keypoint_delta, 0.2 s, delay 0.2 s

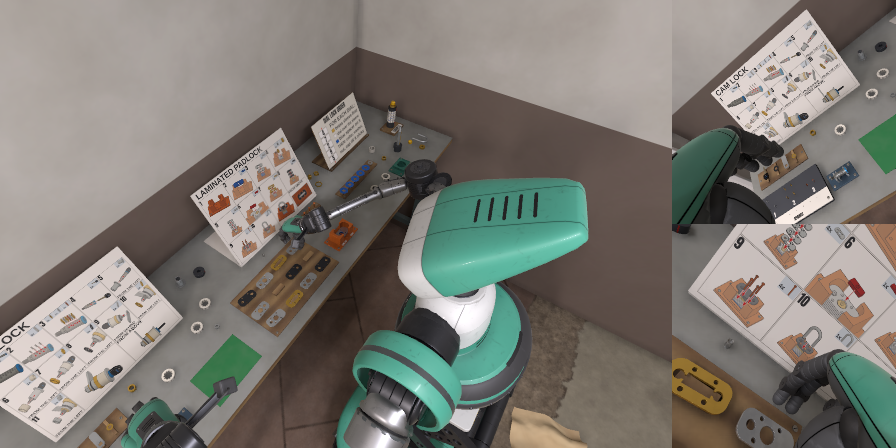R -152 1084 811, -3 100 4, -83 -5 56, 40, tips 15 19 124, 24 75 125, 7 74 125, -10 40 66, -22 39 60. L -278 746 154, 0 100 0, 82 0 -57, 96, tips 15 12 123, 21 -106 124, 4 -106 125, -13 -107 122, -28 -104 102. Base. Camera 1127, 0 77 64, 100 0 0

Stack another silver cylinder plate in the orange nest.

R499518500505499497498499503t500500500i500499500m500500500r500500499l500500500 L500500500 B500500500
